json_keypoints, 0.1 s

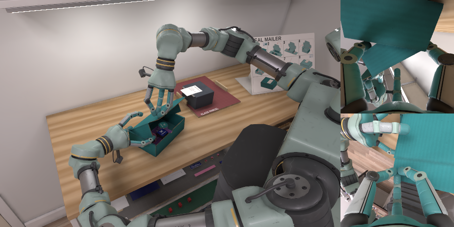R 490 62 191, -7 34 -94, -51 -82 -26, 4, tips 0 -10 146, 9 5 147, -9 5 147. L 565 77 102, -4 -99 -14, 77 6 -63, 104, tips 0 69 147, 60 -35 147, -36 -21 151. Base. Camera 117 521 650, 45 -65 -62, -81 -59 3
{"right": {"points": [497.7, 20.9, 303.7, 495.8, 71.9, 194.5, 483.6, 52.4, 188.2], "thumb": [0.0, -9.7, 146.2], "index": [8.7, 4.7, 146.9], "middle": [-8.9, 5.0, 146.8]}, "left": {"points": [570.0, 195.4, 118.1, 613.0, 80.0, 62.8, 517.3, 73.2, 140.8], "thumb": [0.0, 69.0, 146.9], "index": [60.1, -34.7, 146.6], "middle": [-35.6, -20.6, 150.9]}, "base": [0.0, 0.0, 0.000]}

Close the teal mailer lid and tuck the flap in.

{"right": {"points": [497.8, 21.1, 303.5, 495.7, 72.2, 194.3, 483.3, 52.4, 188.0], "thumb": [0.0, -10.1, 146.3], "index": [8.7, 4.5, 146.1], "middle": [-9.4, 5.7, 147.0]}, "left": {"points": [569.8, 195.5, 118.2, 609.5, 79.9, 65.7, 521.0, 73.4, 138.1], "thumb": [0.0, 68.7, 146.9], "index": [59.9, -35.2, 146.7], "middle": [-22.6, -13.7, 149.9]}, "base": [0.1, -0.3, 0.000]}
